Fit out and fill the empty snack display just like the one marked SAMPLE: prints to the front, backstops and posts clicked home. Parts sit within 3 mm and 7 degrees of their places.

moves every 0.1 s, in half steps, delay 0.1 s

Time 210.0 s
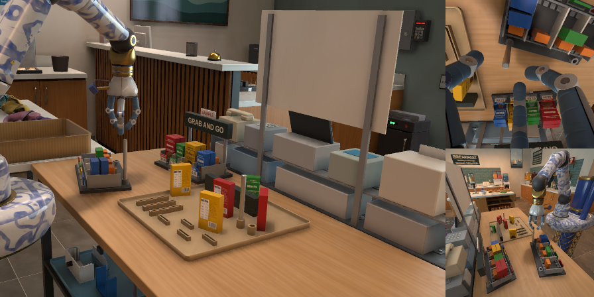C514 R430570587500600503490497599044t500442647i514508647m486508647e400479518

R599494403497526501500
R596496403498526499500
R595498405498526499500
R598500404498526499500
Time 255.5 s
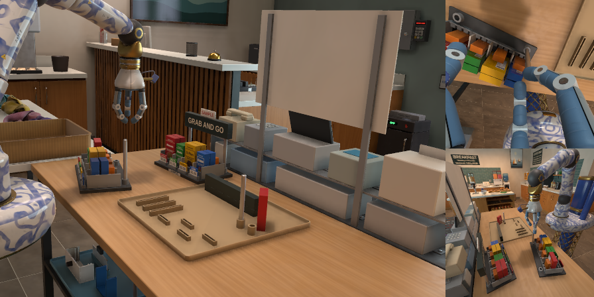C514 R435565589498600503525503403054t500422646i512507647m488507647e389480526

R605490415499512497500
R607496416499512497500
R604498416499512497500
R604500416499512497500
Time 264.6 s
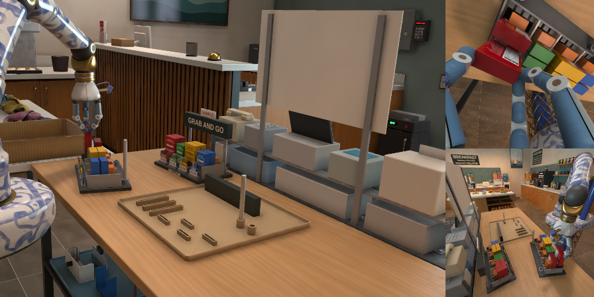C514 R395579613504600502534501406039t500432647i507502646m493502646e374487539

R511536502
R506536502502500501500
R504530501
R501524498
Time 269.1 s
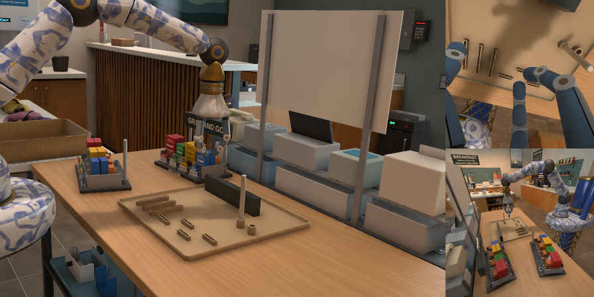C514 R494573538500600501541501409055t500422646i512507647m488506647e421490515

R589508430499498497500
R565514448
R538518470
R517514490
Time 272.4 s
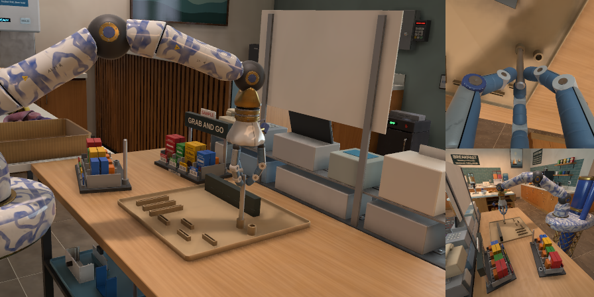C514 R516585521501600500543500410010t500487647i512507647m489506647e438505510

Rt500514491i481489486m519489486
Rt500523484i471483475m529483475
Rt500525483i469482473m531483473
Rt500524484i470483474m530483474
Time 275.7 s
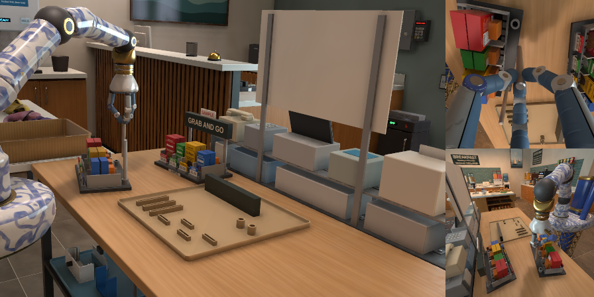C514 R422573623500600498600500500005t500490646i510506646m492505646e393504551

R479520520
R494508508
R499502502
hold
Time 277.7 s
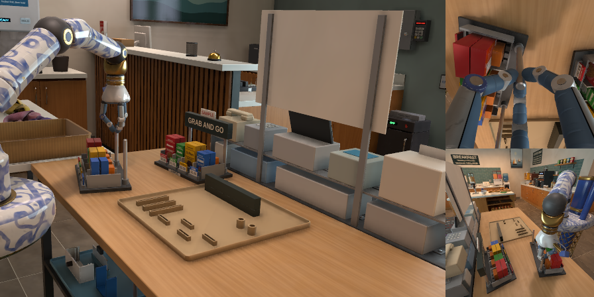C514 R414583631501600501600499509005t500490646i510506646m492505646e391508554

hold
R500500500
hold
hold
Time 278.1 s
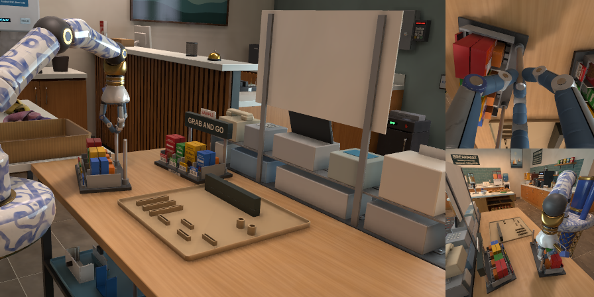C514 R414583631501600501600499509005t500490645i510506646m492505646e391508554

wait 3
R500508500
R500514500
R501518498
R500520500
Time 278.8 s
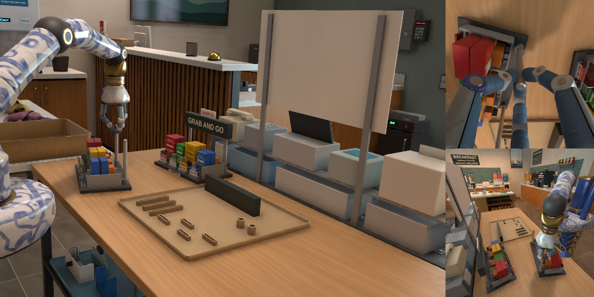C514 R414583631501600501600499509005t500490645i510506646m492505646e391508554

R500510500
R503498499
R503496499
hold
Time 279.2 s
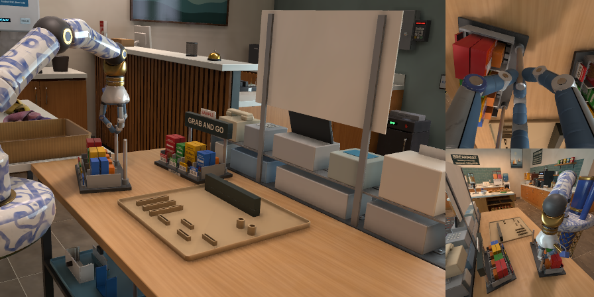C514 R414583631501600501600499509005t500490645i510505646m492505646e391508554

hold
R500496500
R500494500
hold
hold
R501498498
hold
hold
R500498500
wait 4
Rt500517490i477487484m522487484
Rt500505497i493496496m507496496
Rt500499500i501500500m499500500
R501500498t500499500i501501500m499501500
Rt500499500i501501500m499501500
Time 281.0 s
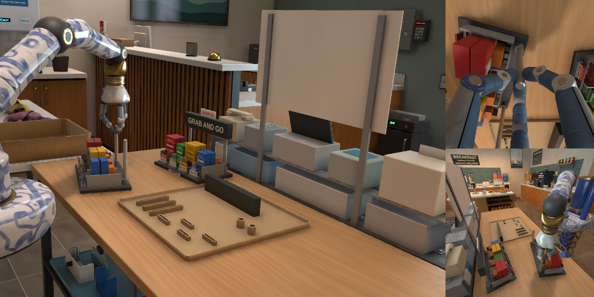C514 R414583631501600501600499509007t500488646i511506646m491505646e391508554

Rt500498499i501501499m499501499
R500500500t500494500i505503500m493504500
Rt500493500i505504500
Rt500495501i504503501
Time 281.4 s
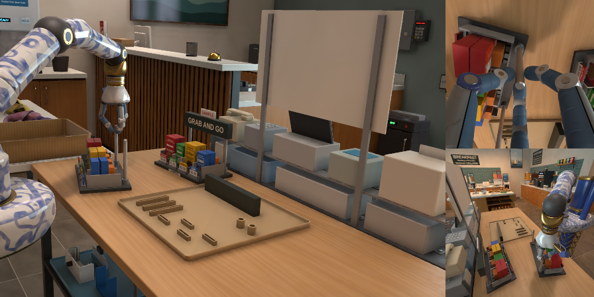C514 R414583631501600501600499509017t500483646i515508646m487507646e391508554

Ri501501500
hold
hold
R501466498
R504430498500504500500
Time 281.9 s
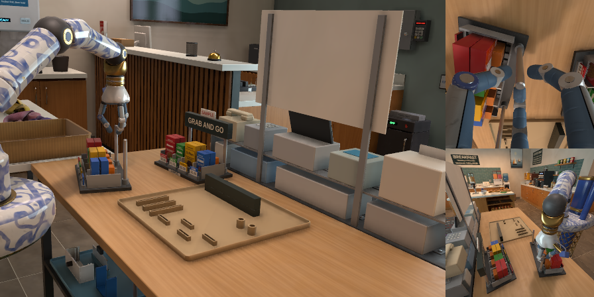C514 R414583631501600501600499509024t500480646i517510646m483510647e391508554

R518400488500514500500
R535392473500530500500
R564412449500552500500
R589446430497572501500
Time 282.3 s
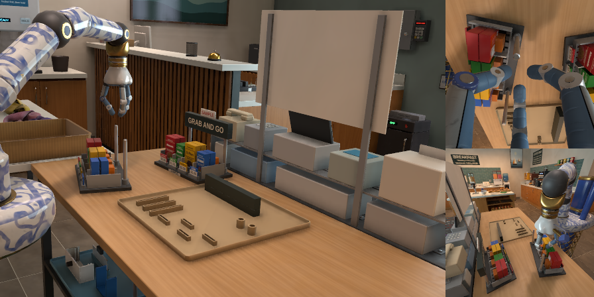C514 R418565629501600501600499498024t500480646i517510646m483510647e392503551

R603474421497584501500
R608492417500588500500
R608498414500588500500
R607498416500588500500
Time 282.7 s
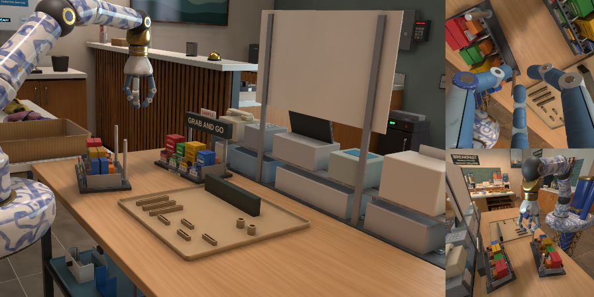C514 R438557612501600500582499443024t500480646i517510646m483510647e397495543

R610500415498590499500
R610500415498590499500
R607504416500588500500
R606510417500586500500
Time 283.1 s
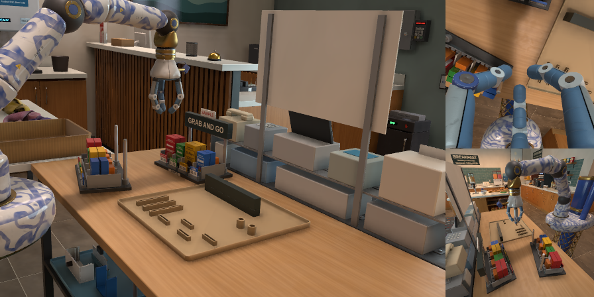C514 R458557597500600500538500408024t500480646i517510646m483510647e405494537

R606520417500586500500
R606532420499584497500
R603546425499580497500
R597562431498576499500
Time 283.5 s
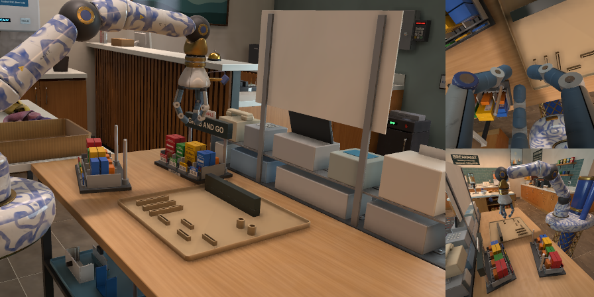C514 R484562577499600500468500405024t500480646i517510646m483510647e416498533

R588582439500568500500
R575598452501554498500
R555612465499540497500
R540616481499526497500
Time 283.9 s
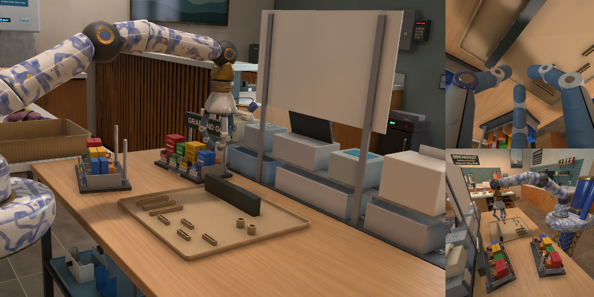C514 R500575565499600500429499429024t500480646i517510646m483510647e429511531

R522598493501512498500
R508568498501504498500
R502534501
R499510502
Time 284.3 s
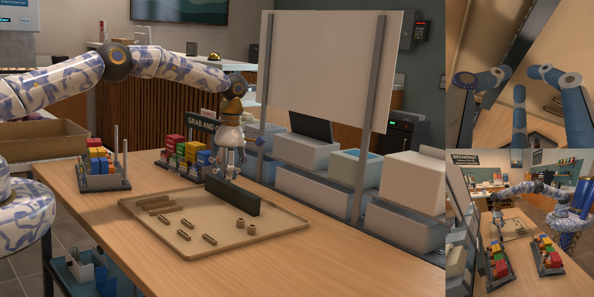C514 R508598561499600500418499442024t500480646i517510646m483510647e434521532

hold
hold
hold
R500500500
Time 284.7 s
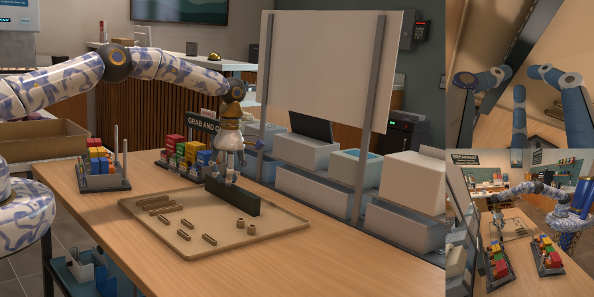C514 R508599562500600500418500442024t500480646i517510646m483510647e434521532

Rt500486500i501501500m499501500
hold
hold
hold
hold
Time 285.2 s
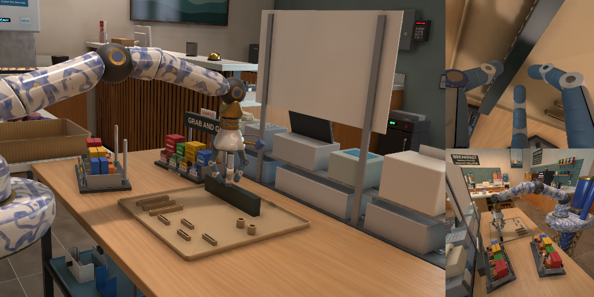C514 R508599562500600500418500442034t500467647i518510646m482510647e434521532

hold
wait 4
R502516504
R503530507
R503532507
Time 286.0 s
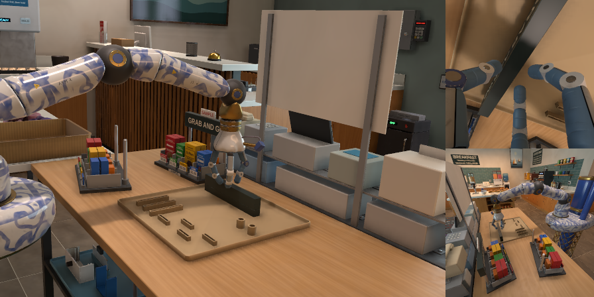C514 R508602562500600500419500442035t500466647i518511646m482511647e434522533

R501524503
R500512500
hold
hold
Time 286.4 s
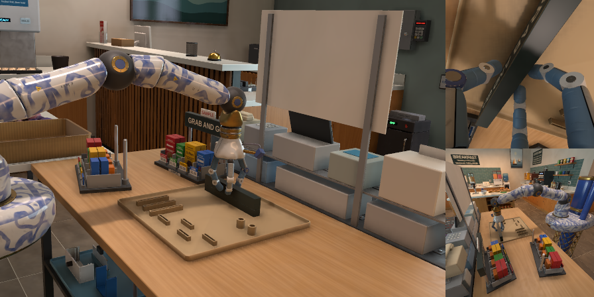C514 R508606563500600500418500442035t500466647i518511646m482511647e435526533

hold
Rt500509500i493496500m508495500
hold
Rt500508500i493496500m507496500
Rt500505500m504497500
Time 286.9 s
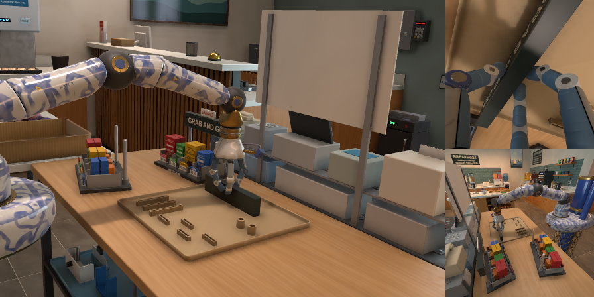C514 R508606563500600500419500442023t500472647i513508647m487508647e435525533

Rt500508499i495496499m506496498
Rt500510498i493494498m507495497
Rt500512497i492493498m508493496
Rt500513495i492491496m507492495
Rt500514494i493490495m507491494
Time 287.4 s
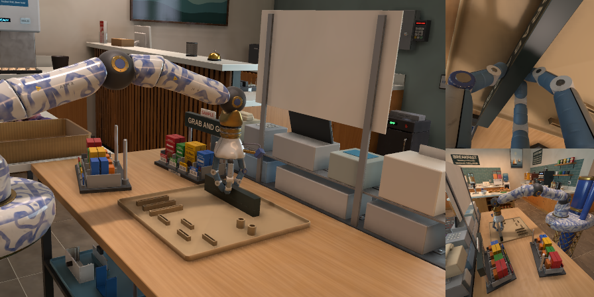C514 R508606563500600500418500442018t500474648i510507648m490507647e435525533

Rt500514492i495490494m505490494
hold
hold
R498470499
R496440499500498500500
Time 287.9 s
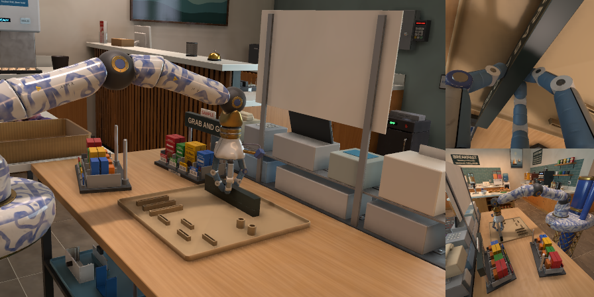C514 R508606563500600500419500442017t500474646i509507647m491507646e435525533

R486408503500492500500
R475390507500482500500
R460384516500468500500
R445388523500452500500
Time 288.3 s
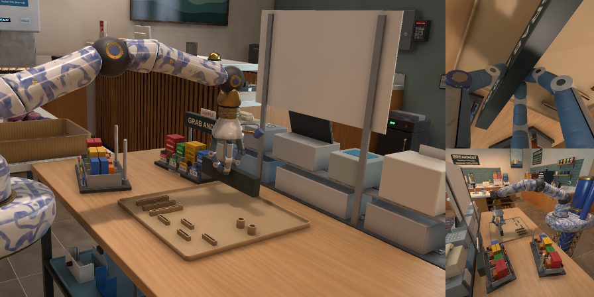C514 R506592563500600500421500439017t500474646i509507647m491506646e431516532

R430404534499436502500
R420420542499422502500
R413438549499414502500
R410454550499412502500
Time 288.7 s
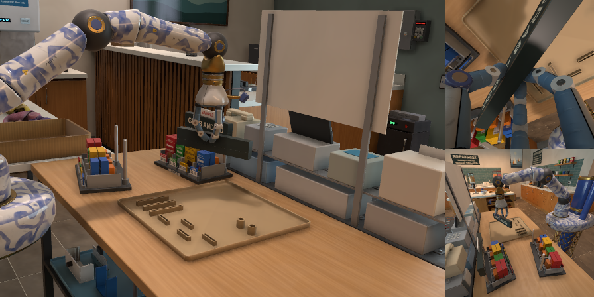C514 R492569570501600500457501410017t500474646i509507647m491506646e420501532

R413470549499412502500
R414480550501412503500
R414488550501412503500
R412494551502412501500
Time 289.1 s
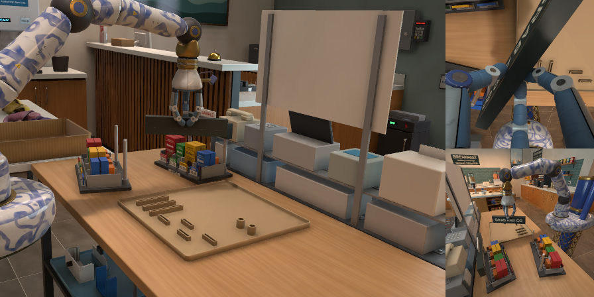C514 R474562580500600500520500402017t500474646i509507647m491506646e410492531

R414498550500414500500
R414500550499412502500
R414500550501412503500
R414500550501412503500
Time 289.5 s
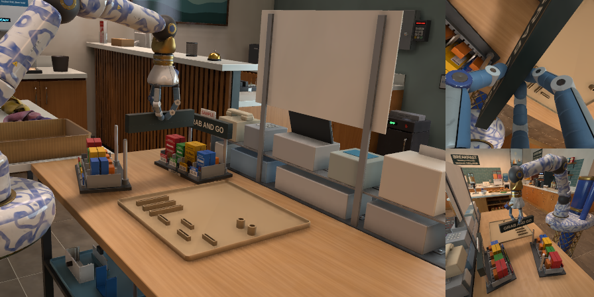C514 R455561591500600500575500434017t500474646i509507647m491506646e402488531

R415500549501414503500
R416502551501414503500
R417502550502416501500
R426506544500424500500
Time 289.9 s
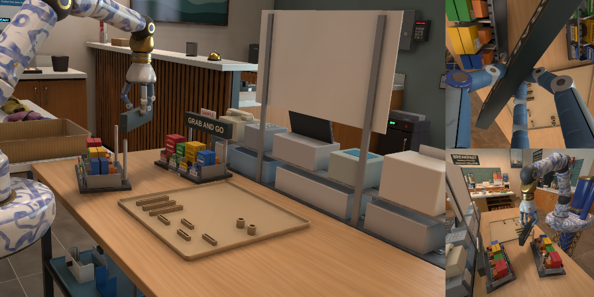C514 R437561602499600500600501493017t500474646i509507647m491506646e398487533

R448516530500446500500
R473526515501470503500
R489518505
hold
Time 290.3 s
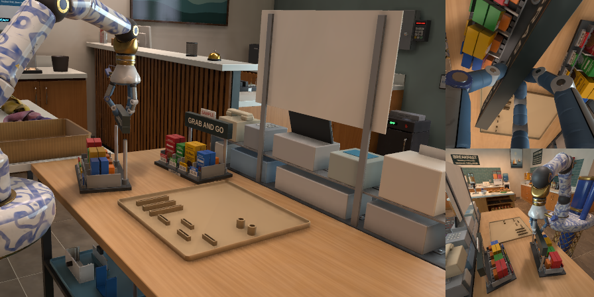C514 R426565609499600499594501533017t500474646i509507647m491506646e395489536

hold
R500500500500500500500
hold
R499502497501500498500
R499506494504500498500
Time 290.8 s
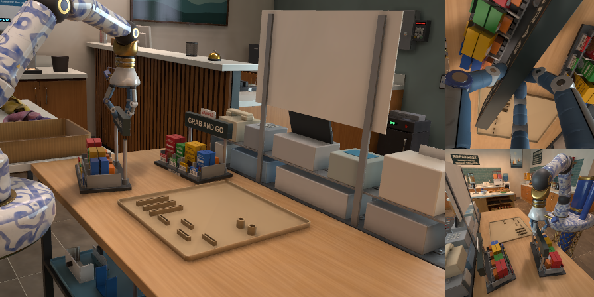C514 R425566609499600499594501534017t500474646i509507647m491506646e396489536

R497508493505500496500
R497508493
R498508496501498498500
R501506498
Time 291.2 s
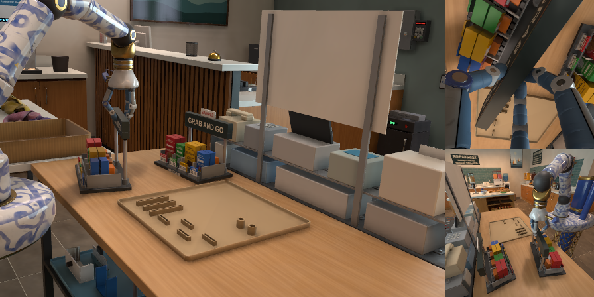C514 R425568608501600502594499534017t500474646i509507647m491506646e395487534

R500506500
R500506500
R500506500
R501506498
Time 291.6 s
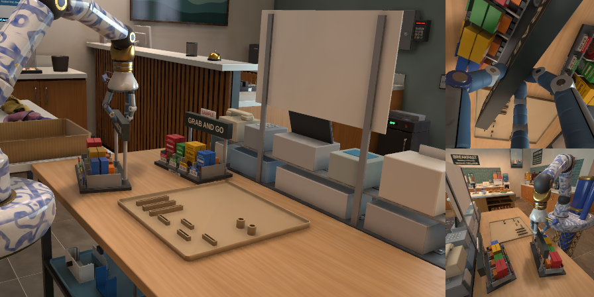C514 R425569608501600502594498535017t500474646i509507647m491506646e395487535

R501508498
R500510500
R500512500
R498510499
